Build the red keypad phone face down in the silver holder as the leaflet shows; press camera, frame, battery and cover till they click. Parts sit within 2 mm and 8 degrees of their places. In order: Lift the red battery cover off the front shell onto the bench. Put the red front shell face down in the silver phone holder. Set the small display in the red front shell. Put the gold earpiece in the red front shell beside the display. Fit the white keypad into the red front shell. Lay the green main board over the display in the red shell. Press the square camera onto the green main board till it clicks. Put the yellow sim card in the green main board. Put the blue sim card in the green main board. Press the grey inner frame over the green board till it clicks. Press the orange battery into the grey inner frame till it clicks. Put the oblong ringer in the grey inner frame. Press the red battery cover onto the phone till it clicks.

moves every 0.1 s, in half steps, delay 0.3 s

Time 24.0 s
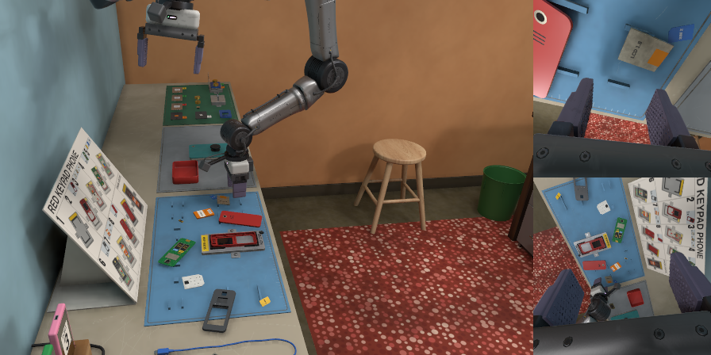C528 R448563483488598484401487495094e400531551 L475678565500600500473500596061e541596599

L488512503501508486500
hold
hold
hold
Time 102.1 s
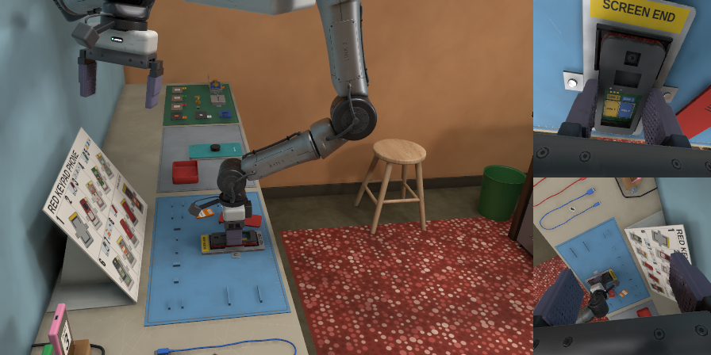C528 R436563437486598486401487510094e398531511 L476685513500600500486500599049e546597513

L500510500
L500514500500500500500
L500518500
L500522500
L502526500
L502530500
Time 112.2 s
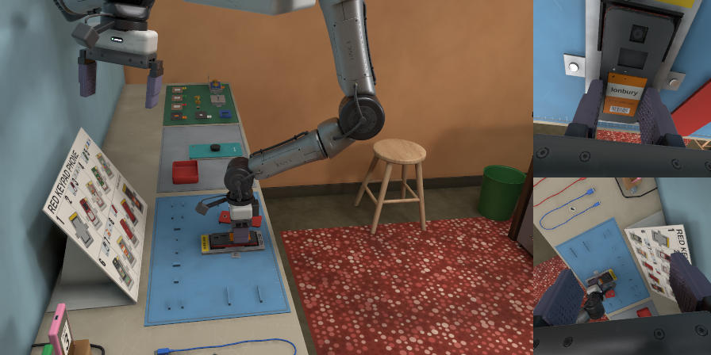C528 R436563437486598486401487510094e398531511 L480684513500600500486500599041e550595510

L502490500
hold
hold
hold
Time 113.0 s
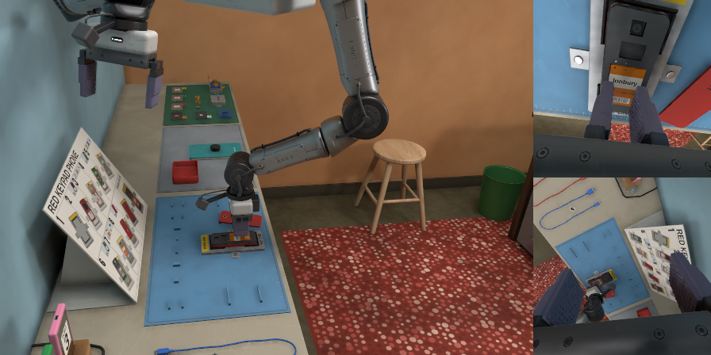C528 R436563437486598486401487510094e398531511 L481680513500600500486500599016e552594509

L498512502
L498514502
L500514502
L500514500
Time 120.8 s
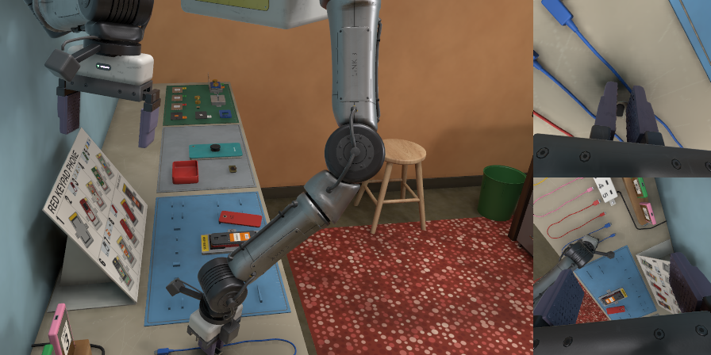C528 R441563400486598486401487510094e404531474 L469686424484598512565502576014e533587439

L497486610464520521500
L497488612474526518500
L497490608489530511500
L497492608500530506500
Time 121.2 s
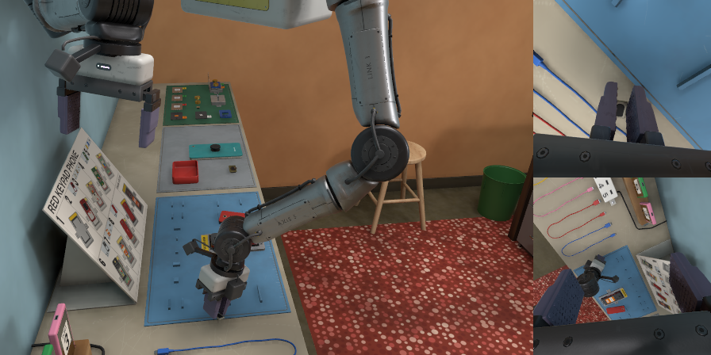C528 R441563400486598486401487510094e404531474 L469682445473596489572527564014e547590448

L499494608506532500500
L501496612508532497500
L499498610509532489500
L499498610510530481500
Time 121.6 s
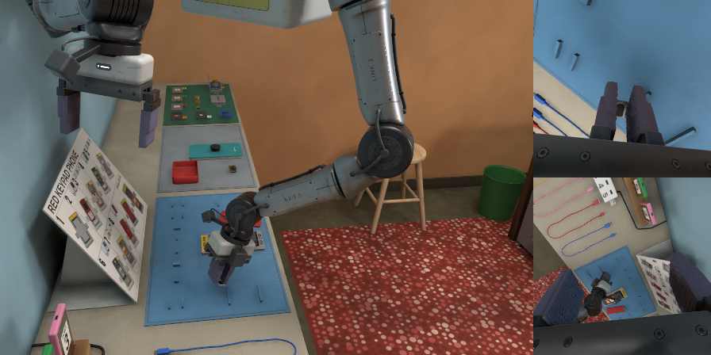C528 R441563400486598486401487510094e404531474 L469680469464593489581537546014e553593459

L497498610506526472500
L499502606501524466500
L500506600496520472500
L499506586496514480500
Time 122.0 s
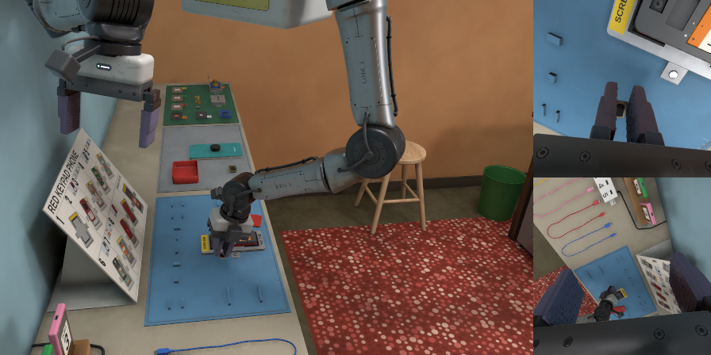C528 R441563400486598486401487510094e404531474 L469679493473596503593525527014e549595463

L501510558497508488500
L499512532498504496500
L501508512
hold
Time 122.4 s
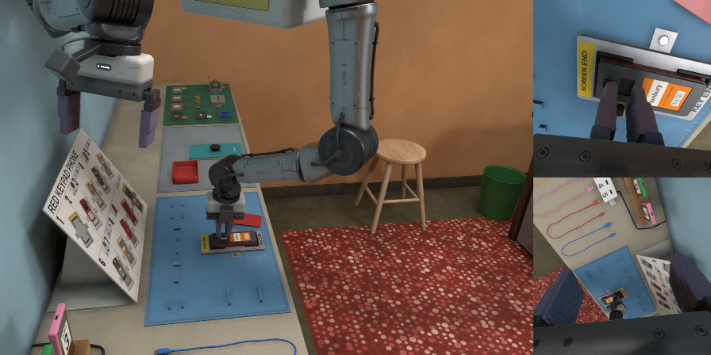C528 R441563400486598487401487510094e404531474 L469680513492600503599508515014e538599474

hold
hold
L500502500
L498504500
L498506500
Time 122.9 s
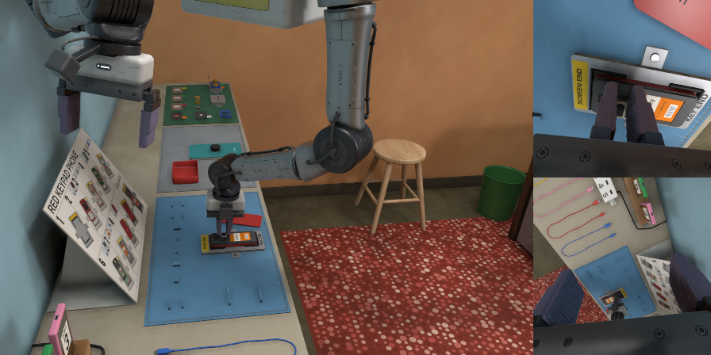C528 R441563400486598486401487510094e404531474 L469682516492600503599507514014e536599477

L498506500
L500506500
L500506500
L502504502
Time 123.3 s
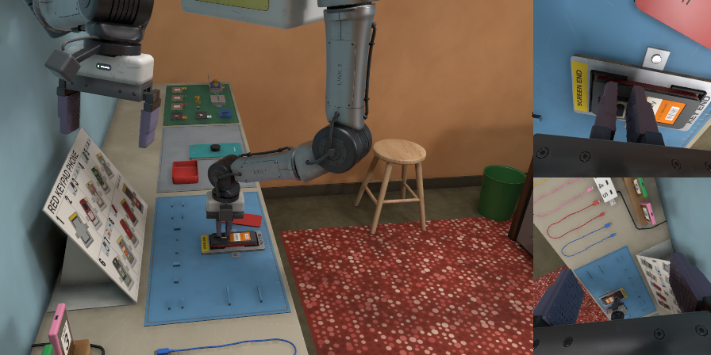C528 R441563400486598486401487510094e404531474 L469683516492600503599507514014e535599478

hold
L504500504
L504500504
hold
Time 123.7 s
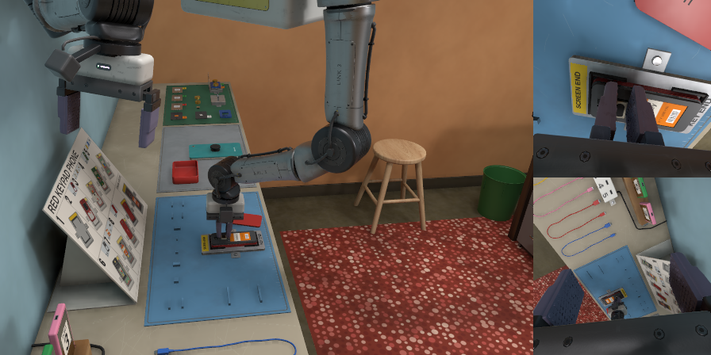C528 R441563400486598486401487510094e404531474 L469684516492600503599507514014e535599478

L502500502498500500506
hold
hold
hold
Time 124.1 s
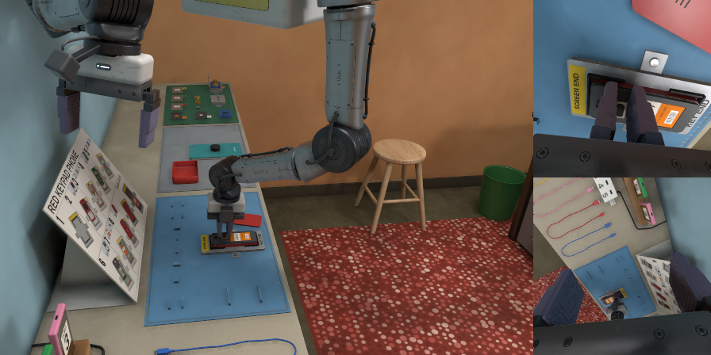C528 R441563400486598486401487510094e404531474 L469684516492600502599507514014e535600478

hold
L498494498
L500488498500500500516
L500482500
L500480500
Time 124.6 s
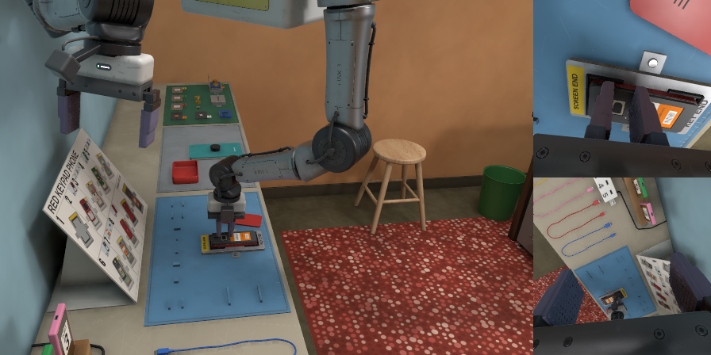C528 R441563400486598486401487510094e404531474 L470684517492600502599507514020e535600479

L500482500
L500486500500500498500
L500492500
hold
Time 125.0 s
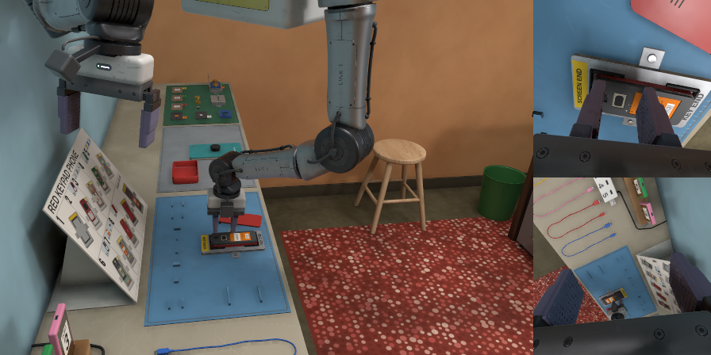C528 R441563400486598486401487510094e404531474 L469680517492600502599507514036e537599478

hold
L502488504502496500529
L503476510504490502500
L510476521513472509500
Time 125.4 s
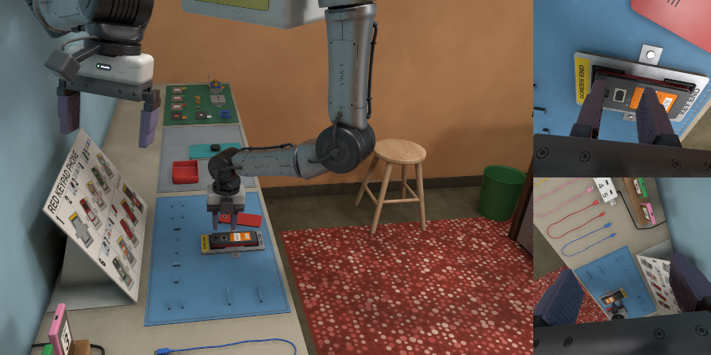C528 R441563400486598486401487510094e404531474 L469678517493600502599507514036e537599477

L516482531525454514500
L519490538529442512500
L515498537530434506500
L515502537526430496500
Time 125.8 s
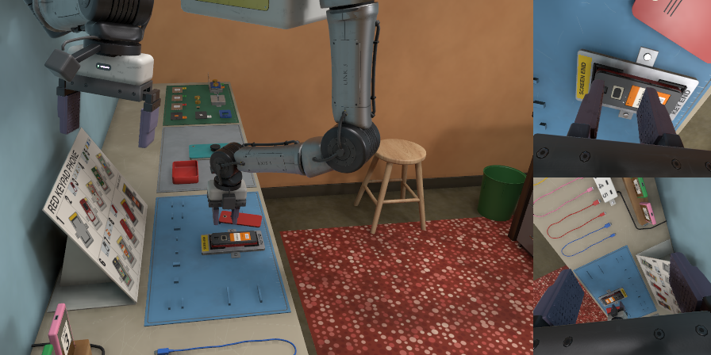C528 R441563400486598486401487510094e404531474 L470674519490599506597509524043e541599478

L517504537521428484500
L515508537516432471500
L513510537511436463500
L513510533502444454500
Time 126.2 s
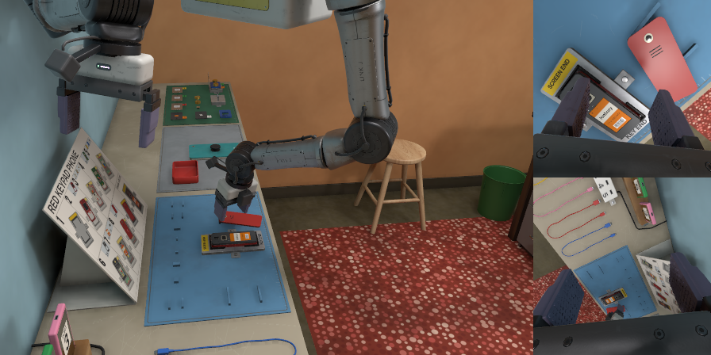C528 R441563400486598486401487510094e404531474 L474673527480596519574503567065e553597488

L516510531498454452500
L510512525497466462500
L507512515496478476500
L504508506497490488500
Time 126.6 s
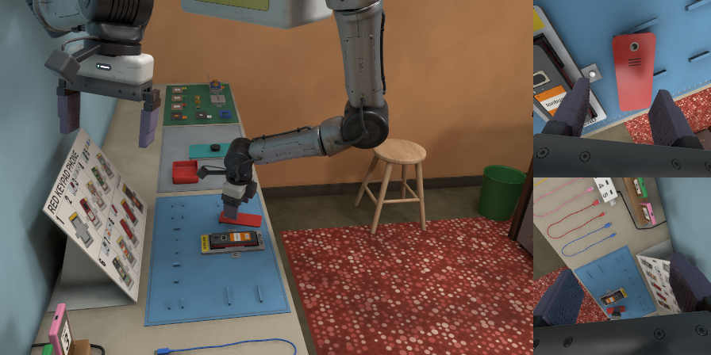C528 R441563400486598486401487510094e404531474 L477675534496598520532482593065e551596505

hold
L500500500500500500500
hold
L500502500500500502494
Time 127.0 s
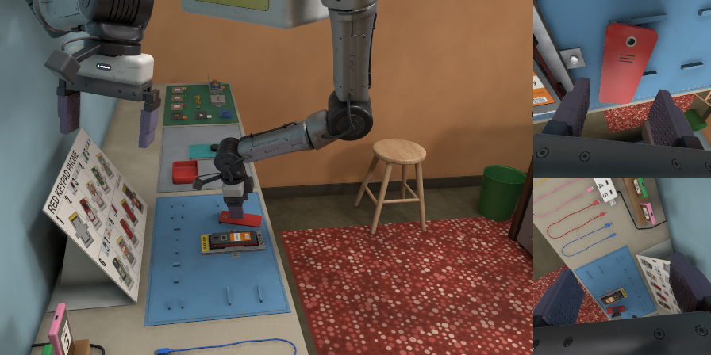C528 R441563400486598486401487510094e404531474 L479678538513597519510480597065e544595513

L500512502495500510500
L504526506491500517500
L505536508488498523500
L502540506486498523500
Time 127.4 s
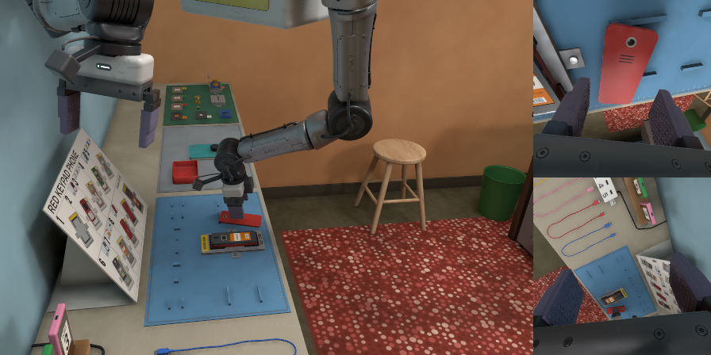C528 R441563400486598486401487510094e404531474 L479678538511598518510481598065e544595513

L500532504491500515500
L498520504
L498510500
L500504500
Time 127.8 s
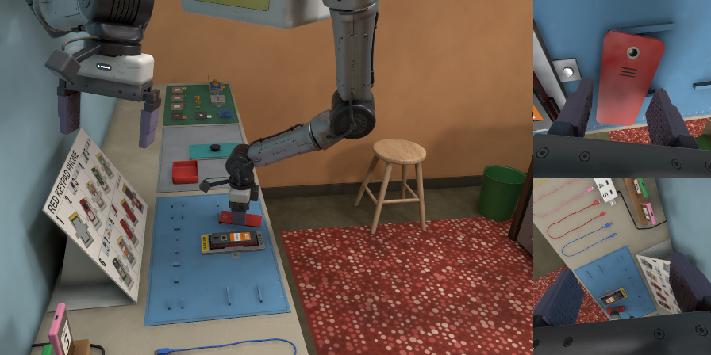C528 R441563400486598486401487510094e404531474 L480686540496599509512491599059e546595514

hold
L500500500500500500489
hold
hold
hold
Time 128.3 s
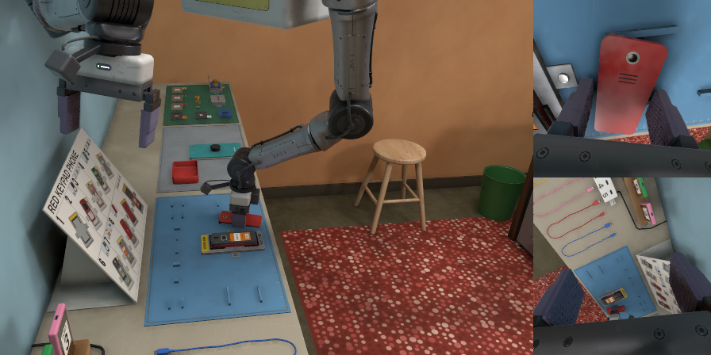C528 R441563400486598486401487510094e404531474 L480688540495599509512492599059e545595514

hold
hold
L500488496500498500500
L499476488502496502500
L499468466507492509500
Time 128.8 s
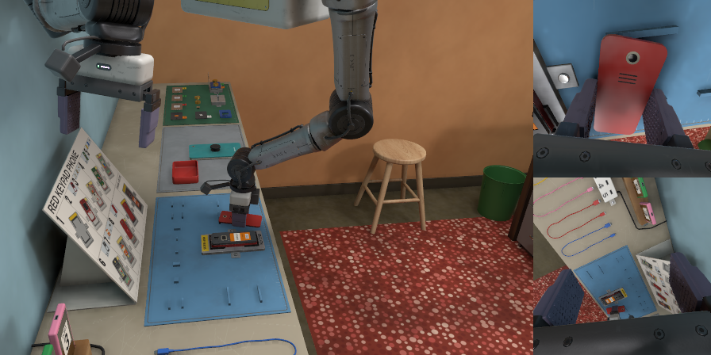C528 R441563400486598486401487510094e404531474 L479688540495599509512492599051e545595514

L495466441513484513500
L490472419507478507500
L487482409498474496500
L485494417489476483500
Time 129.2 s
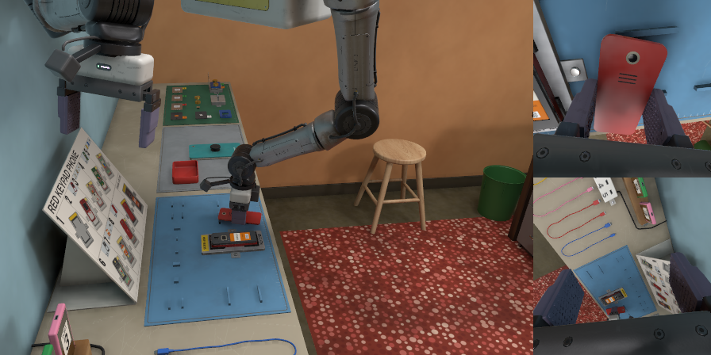C528 R441563400486598486401487510094e404531474 L479683537492599511509490599051e550594512

L489504431488482473500
L491512457492490479500
L496516478495496492500
L503512492
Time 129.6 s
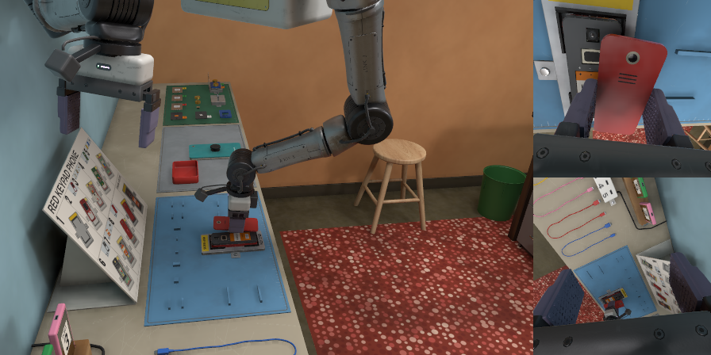C528 R441563400486598486401487510094e404531474 L477679519492599510492490599051e552595506

hold
hold
hold
L500504500500500498500
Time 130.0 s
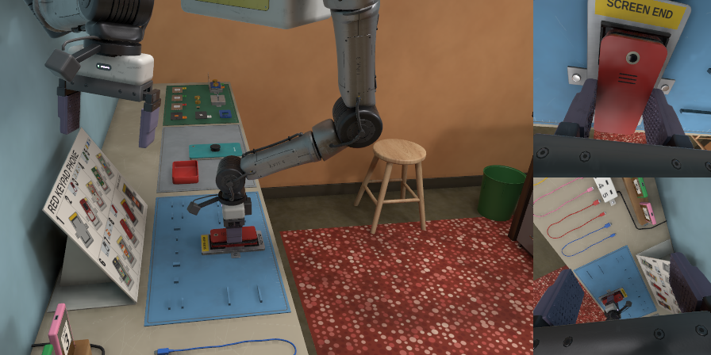C528 R441563400486598486401487510094e404531474 L476682512501600505486495599051e547596505

L498508500
L498510500
L500508500
L502504502
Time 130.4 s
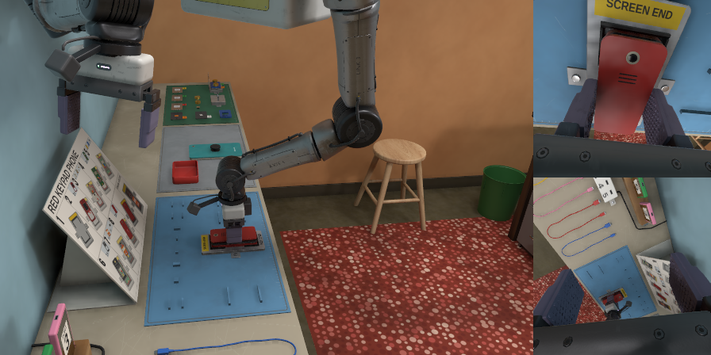C528 R441563400486598486401487510094e404531474 L476682512502600505486495599051e547597505

L502500502
L504500504
L504500504
L502502502498500502500
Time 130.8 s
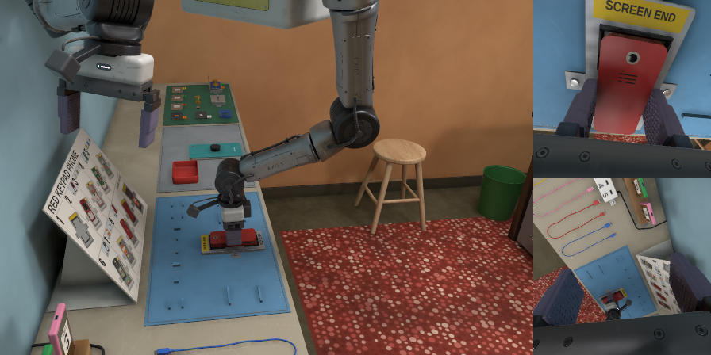C528 R441563400486598486401487510094e404531474 L476684513502600505486495599051e546597505

L502504500494500502500
L502506500494500502500
L500504502494500502510
L500502500496502502505
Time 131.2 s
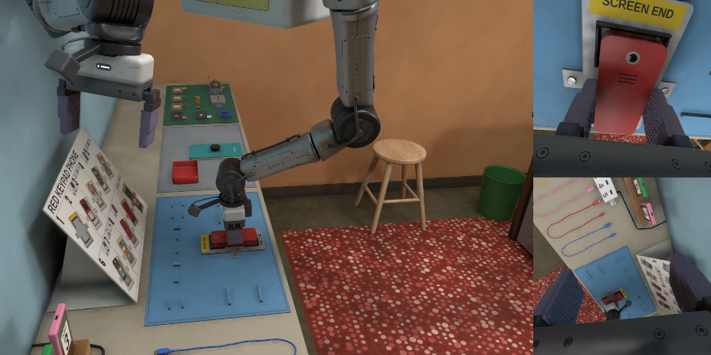C528 R441563400486598486401487510094e404531474 L476684513501600505486495599051e546597506

L500502500
L500502500500500500500
hold
hold
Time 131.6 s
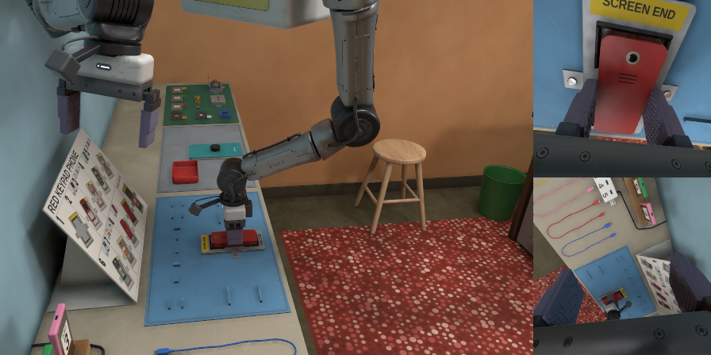C528 R441563400486598486401487510094e404531474 L476684513500600500487500599051e546596506

hold
L500494500
L500490500
L500488500
L500486500500500500484
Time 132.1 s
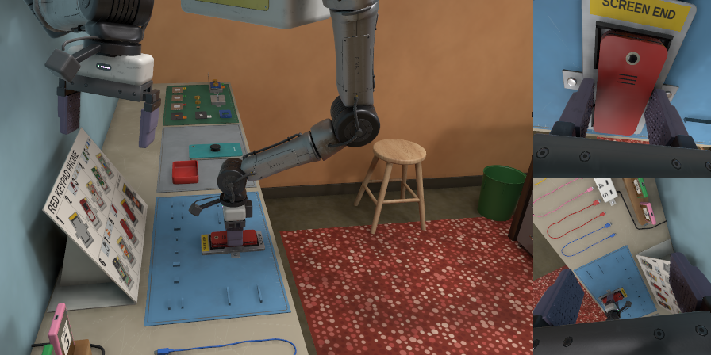C528 R441563400486598486401487510094e404531474 L476685513500600500486500599056e546596506

L502486500
L502490500
L500494500
hold
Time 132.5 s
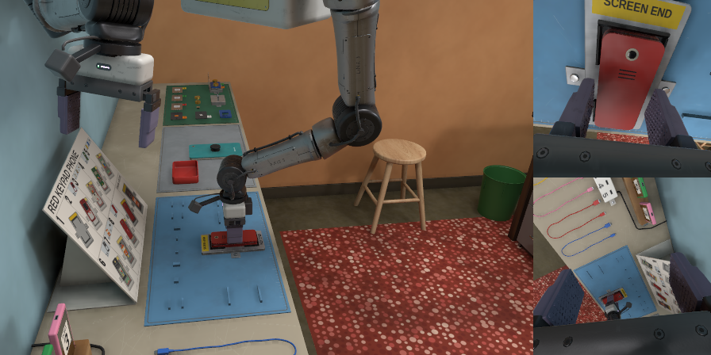C528 R441563400486598486401487510094e404531474 L476682513500600500486500599056e547596507

hold
hold
hold
hold
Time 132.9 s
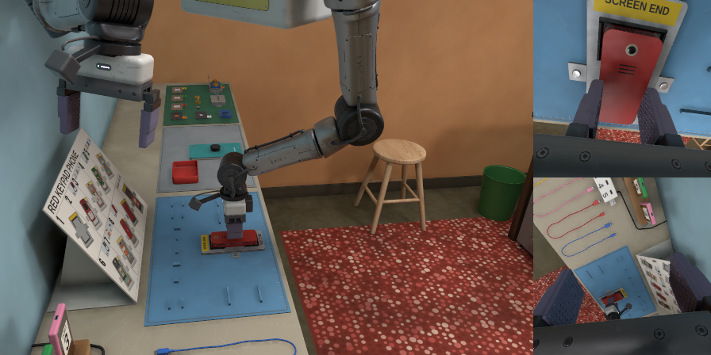C528 R441563400486598486401487510094e404531474 L476681513500600500486500599040e548596507

L498506500
L498510498
L498510498
L500510500
L500512500
L500512500
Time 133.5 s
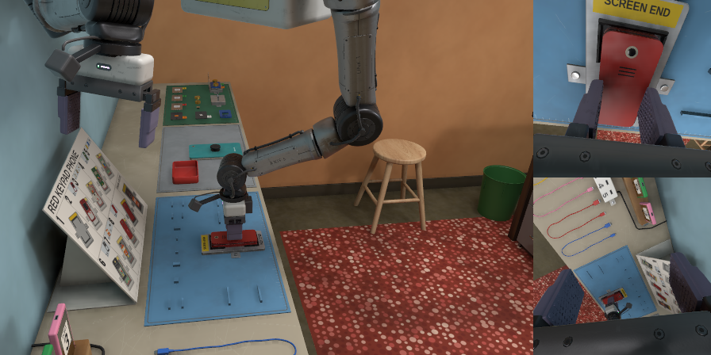C528 R441563400486598486401487510094e404531474 L476682513500600500486500599040e548596507

L500512500
L502514500
L502516500
L502518500
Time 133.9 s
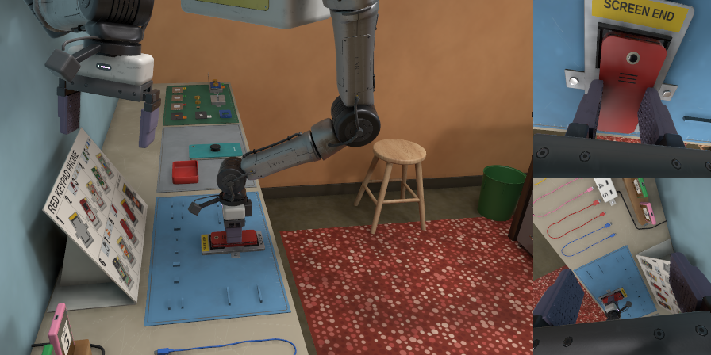C528 R441563400486598486401487510094e404531474 L476684513500600500486500599040e546596507

L502522500
L502524500
L502526500
L502524500
L502516500
